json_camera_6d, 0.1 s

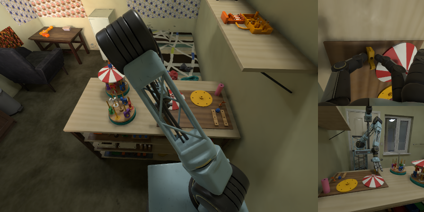R 26 37 1042, 1 35 94, 2 -94 35, 19, tips 0 -22 176, 30 123 158, 0 20 178, -30 125 157. Camera 897, 0 -61 -79
{"arm": {"position": [0.026, 0.037, 1.042], "rotation": [-1.000, -0.019, 0.021, 0.025, -0.938, 0.346], "gripper": 0.019, "thumb": [0.000, -0.022, 0.176], "index": [0.030, 0.123, 0.158], "middle": [0.000, 0.020, 0.178], "ring": [-0.030, 0.125, 0.157]}}

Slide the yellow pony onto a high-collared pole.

{"arm": {"position": [0.026, 0.039, 1.045], "rotation": [-1.000, -0.020, 0.021, 0.026, -0.938, 0.345], "gripper": 0.001, "thumb": [0.000, -0.017, 0.176], "index": [0.030, 0.125, 0.157], "middle": [0.000, 0.014, 0.178], "ring": [-0.030, 0.125, 0.157]}}
